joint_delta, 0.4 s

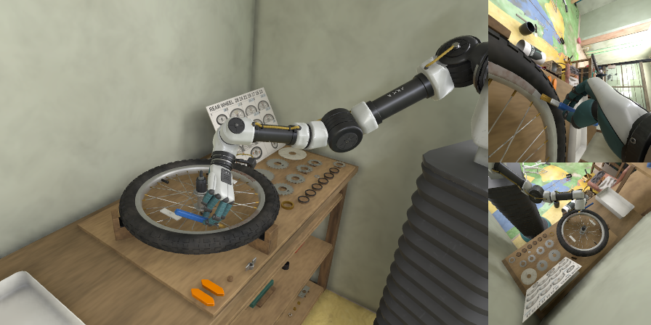R joints 43 25 52 62 -77 -115, 627 -357 934, 55 -3 -84, 7 100 0, 8, tips 14 35 124, 23 58 125, 6 59 125, -10 43 56, -22 42 51. Torso joints 444. Base. Camera 918 328 1477, -44 -77 -45, -88 48 4

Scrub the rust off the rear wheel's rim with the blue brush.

R391567649622359426492t505526488i498485494m501489495r500500500l501499501 B500500500
